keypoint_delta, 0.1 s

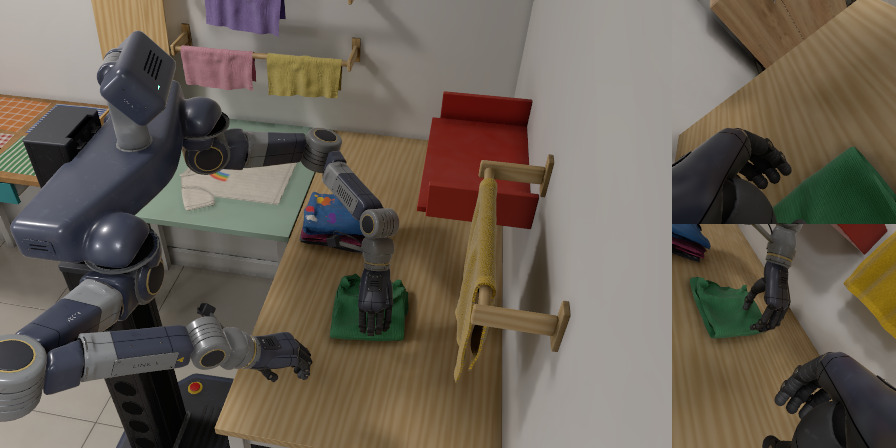R -106 1020 762, 12 99 8, 86 -14 50, 30, tips 15 24 124, 21 69 125, 4 69 125, -13 70 122, -28 72 109. L 70 1115 982, 1 99 12, 10 -12 99, 46, tips 15 -17 124, 21 -77 126, 4 -77 126, -12 -78 122, -28 -80 109. Base. Camera 1982, 0 64 77, 100 0 0

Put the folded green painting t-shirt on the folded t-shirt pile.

R500500500504499502496501498t500501500i500500500m500500500l500500500 L500507499500499505499500496t500501501i500500500m500500500r500500500l500500500
